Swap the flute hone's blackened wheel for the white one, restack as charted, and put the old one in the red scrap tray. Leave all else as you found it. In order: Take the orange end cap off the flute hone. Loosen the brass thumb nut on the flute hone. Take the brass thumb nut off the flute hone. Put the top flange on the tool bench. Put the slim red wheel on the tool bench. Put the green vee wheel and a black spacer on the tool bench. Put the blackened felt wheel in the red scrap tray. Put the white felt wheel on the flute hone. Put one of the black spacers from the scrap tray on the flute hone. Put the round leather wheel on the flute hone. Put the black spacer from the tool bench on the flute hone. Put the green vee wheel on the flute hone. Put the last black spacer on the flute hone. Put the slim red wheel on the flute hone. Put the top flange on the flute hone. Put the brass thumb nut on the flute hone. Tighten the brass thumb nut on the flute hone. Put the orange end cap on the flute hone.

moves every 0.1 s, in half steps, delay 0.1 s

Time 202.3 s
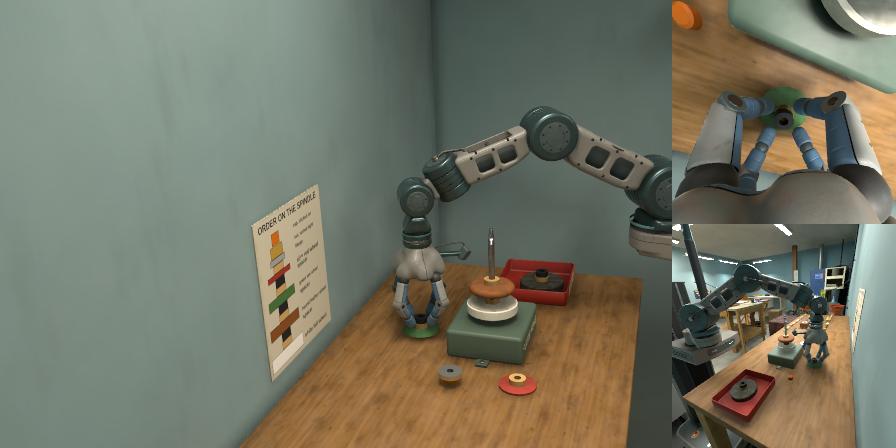C519 R530677598500600500425500434042t500470658i530500658m500531658r470500658e597585600

hold
R500500500t500513500i487500500m500487500r513500500
Rt500503498i495500497m500495497r506500497
Rt500506495i489500493m500488493r511500493
R500502500t500511493i482500490m500482489r518500489
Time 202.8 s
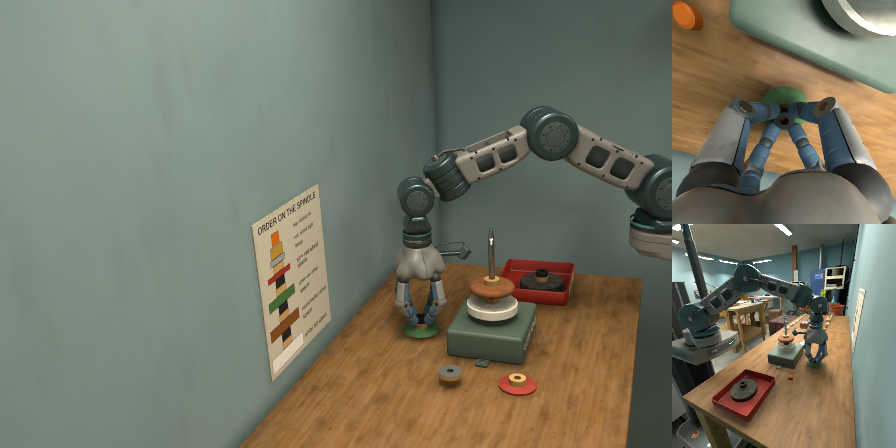C519 R530677598500600500425500434024t500479659i522500659m500522659r479500659e597585600

R500488500i482500491m500482490r518500490
R502464500
R507436496
R515412492
R524402488
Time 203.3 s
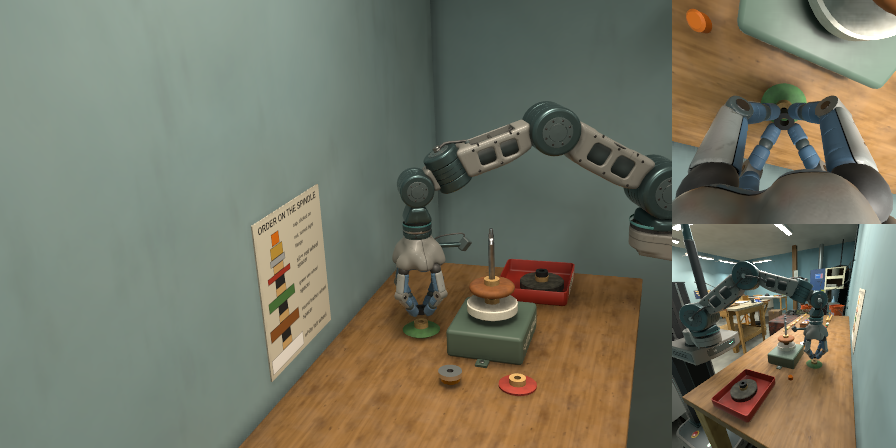C519 R530670598500600500425500434022t500480656i521500657m500521657r480500657e599581600

R530400487
R533400484
R537402481
R540406480e545464498
R546408477e545468498
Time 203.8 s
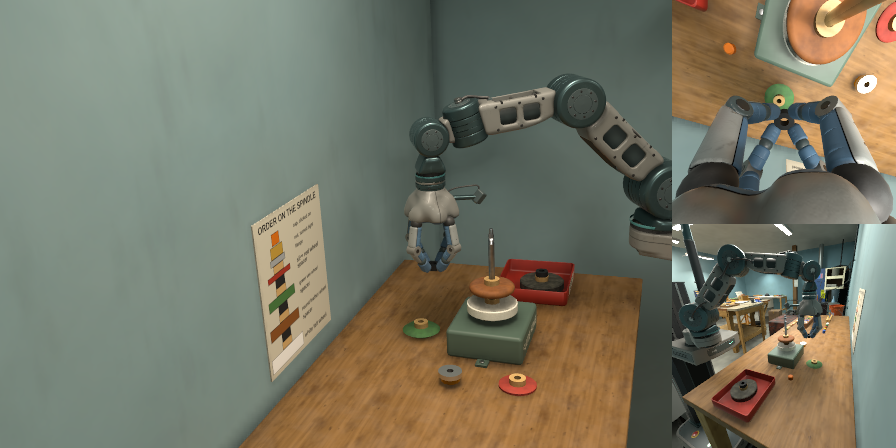C519 R538643594499600500425499434022t500480656i521500657m500521657r480500657e610569599

R552412475e549466497
R559418471e550464494
R568432465e559466496
R575450461e564470499
R570476467e558478502
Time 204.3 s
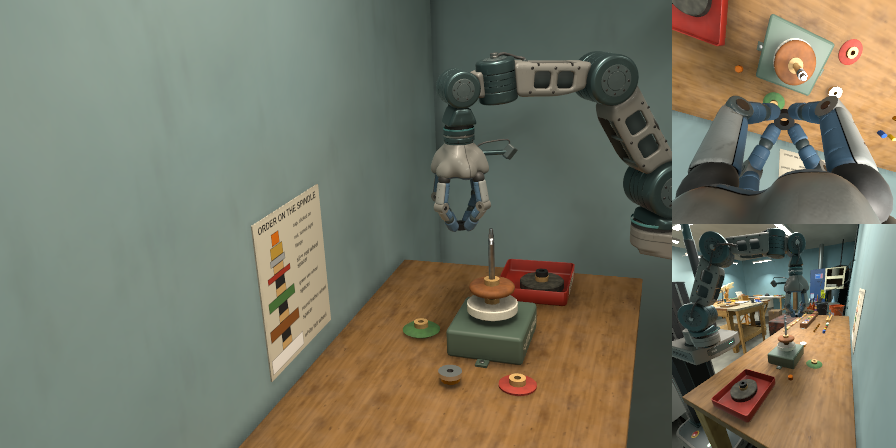C519 R553621587499600500425499434022t500480656i521500657m500521657r480500657e625559598

R552504475e543488506
R529516485
hold
R502504500
hold
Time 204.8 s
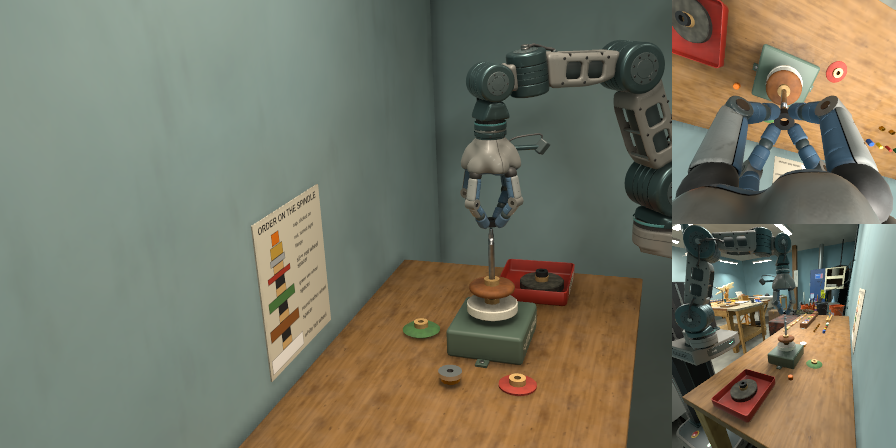C519 R565620581500600500425500434022t500480656i521500657m500521657r480500657e635556598

R500500500
R500504500
R500512500
R500518500
R500516500
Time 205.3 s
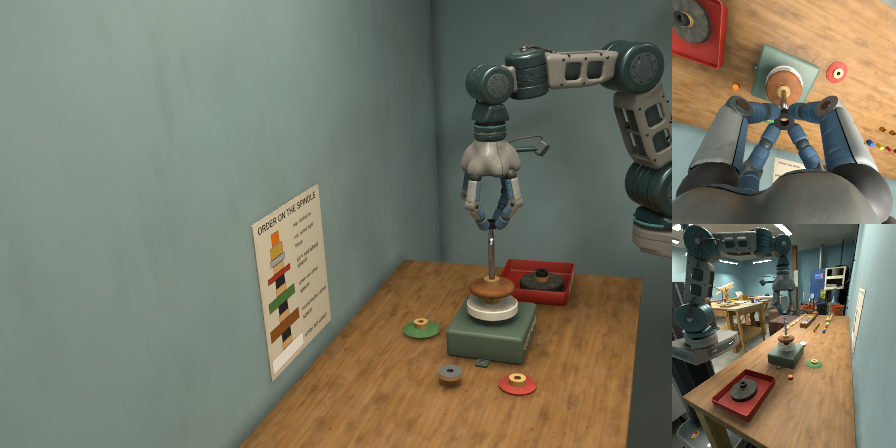C519 R565621581500600500425500434022t500480656i521500657m500521657r480500657e635556599

R500514500
R500512500
R500510502
hold
hold
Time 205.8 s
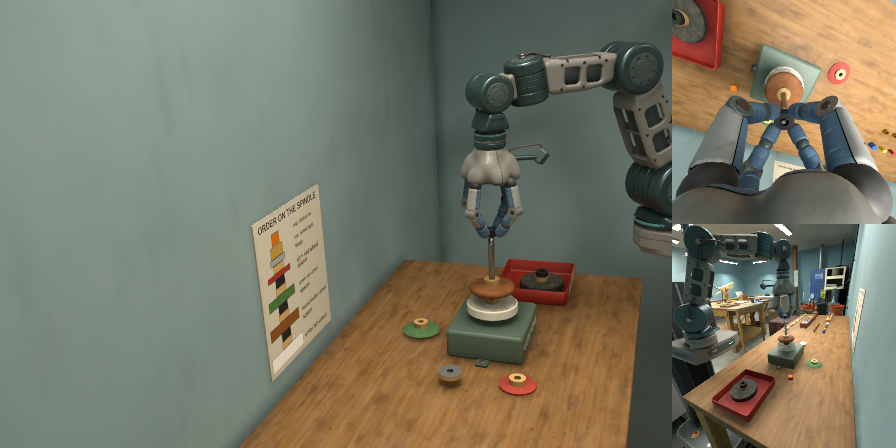C519 R565625581500600500425500434022t500480656i521500657m500521657r480500657e635556599

hold
R500512500
R500524500
R502526500
R500520500
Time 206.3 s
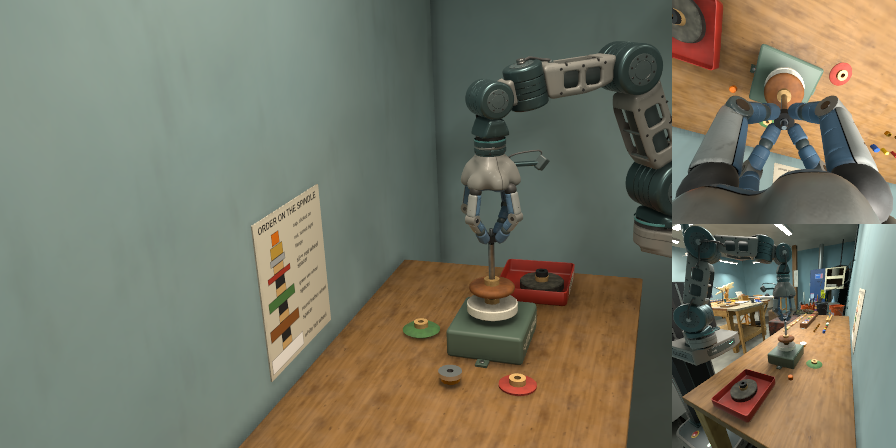C519 R565628581500600500425500434022t500480656i521500657m500521657r480500657e634556599

R500510500
hold
hold
hold
R500518500
R500540500
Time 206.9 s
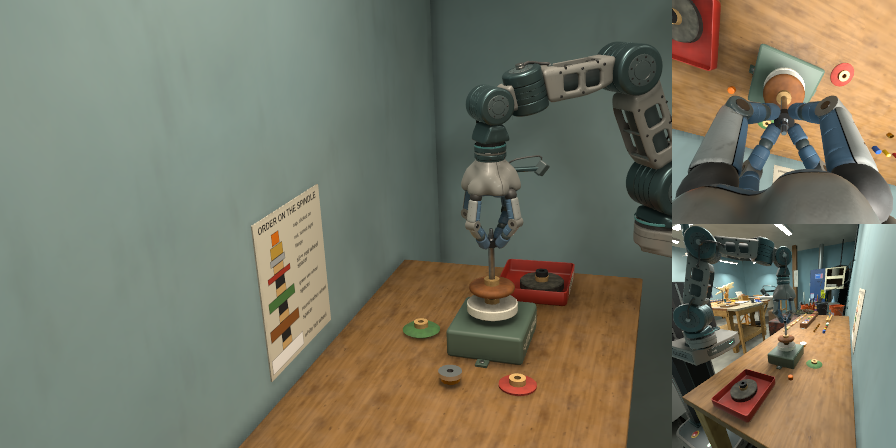C519 R565630581500600500425500434022t500480656i521500657m500521657r480500657e634556599

R500562500
R500570500
R500560500
R500542500
R500520500
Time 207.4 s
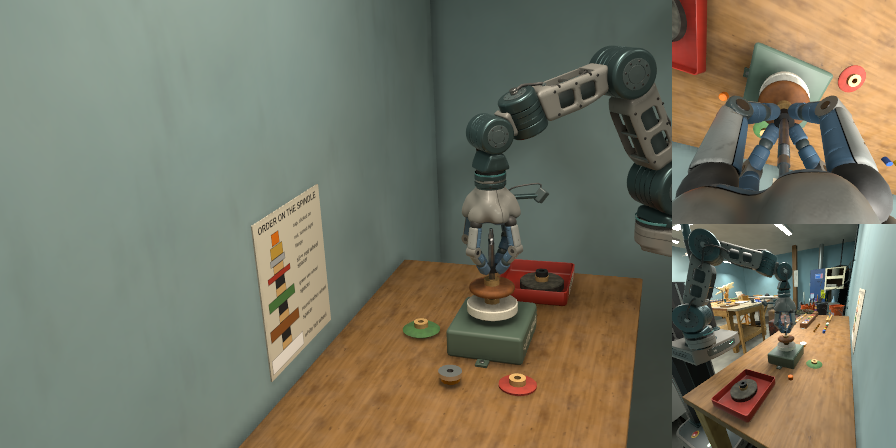C519 R565645581500600500425500434022t500480656i521500657m500521657r480500657e631558598

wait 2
Rt500507497i487499494m500487494r513499494
Rt500502499i495500498m500496498r504500498
Rt500499500i501500500m500501500r499500500
R500496500t500497500i503500500m500503500r497500500
R500482500t500495500i505500500m500505500r495500500
R500464500t500490500i510500500m500509500r490500500
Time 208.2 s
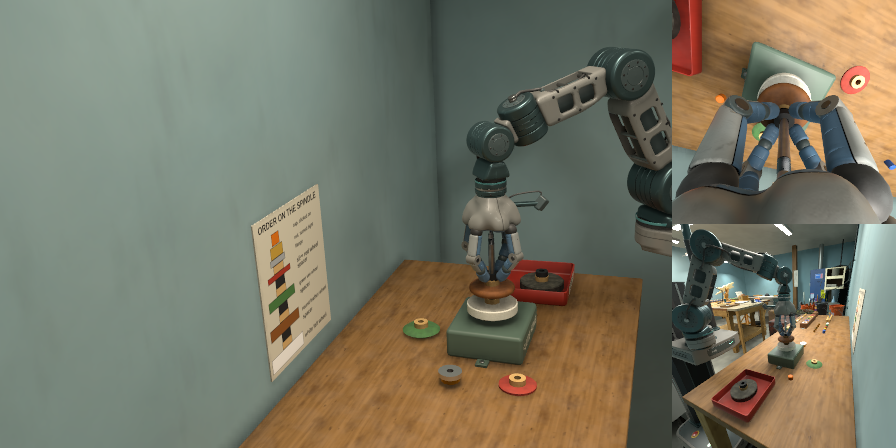C519 R565647581500600500425500434026t500478657i523500657m500523657r478500657e631558598

R502438500t500492500i508500500
R500414500m500505500r494500500
R500404500t500499501
R500406500
R497424503
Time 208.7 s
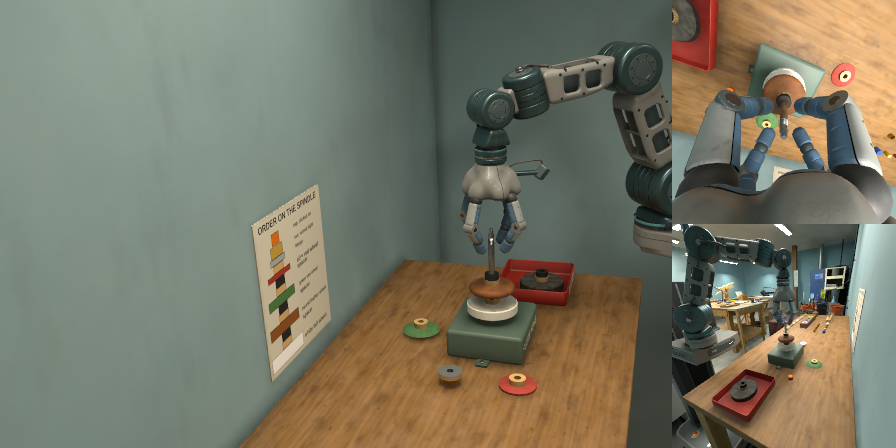C519 R565630581500600500425500434043t500469657i532500657m500531657r468500657e634556599

R487448507
R461474518
R437496529
R424526537
R423554537
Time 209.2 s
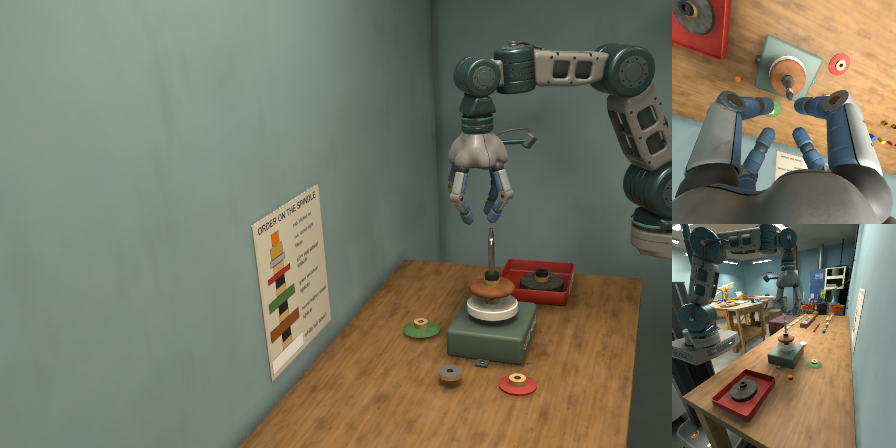C519 R557618585500600500425500434043t500469658i532500657m500531657r468500657e628557597

R430572533e438540507
R439584529e445542509
R449590527
R454594523
R459598518
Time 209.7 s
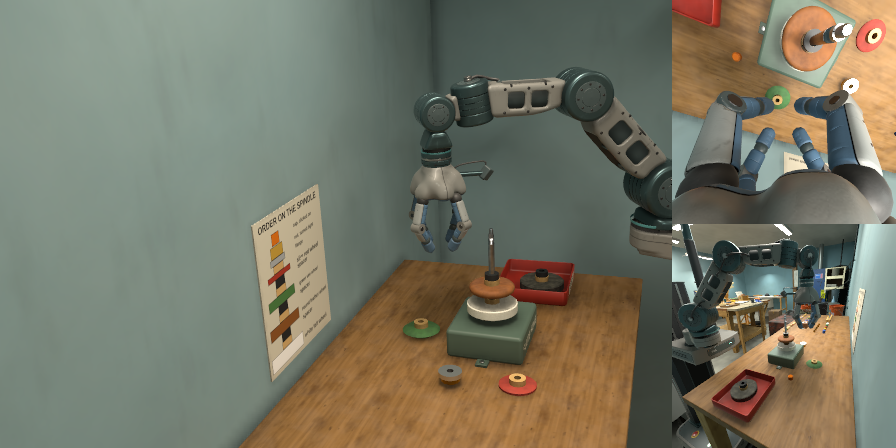C519 R540636593501600500425500434043t500469658i532500657m500531657r468500657e611568599

R463600517
R470598513
R478592511
R487570507
R495544503
